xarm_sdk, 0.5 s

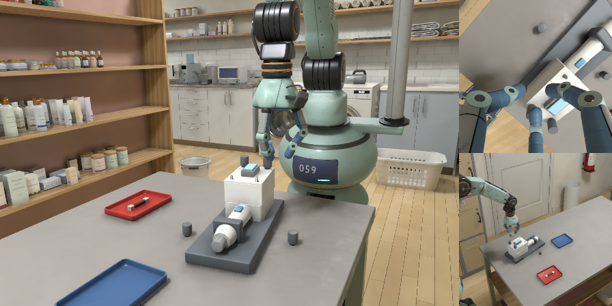R 463 30 960, 0 0 -100, 34 -94 0, 31, tips 0 -24 147, 21 12 146, -20 12 147. Base. Camera 1119 284 1145, -84 -47 -26, -48 88 -3
arm.set_servo_cartesian([463.5, 30.1, 959.7, -180.0, -0.1, 19.9])
arm.set_gripper_position(187)
arm.move_thumb(0.0, -23.5, 146.7)
arm.move_index(20.6, 11.5, 146.4)
arm.move_middle(-20.3, 12.3, 146.5)
base.move(0.0, 0.0, 0.0)

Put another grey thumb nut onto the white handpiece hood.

arm.set_servo_cartesian([518.1, 77.0, 907.7, -180.4, 0.0, 83.9])
arm.set_gripper_position(190)
arm.move_index(20.5, 11.6, 146.4)
arm.move_middle(-20.4, 13.0, 146.3)
base.move(0.0, -0.2, 0.0)
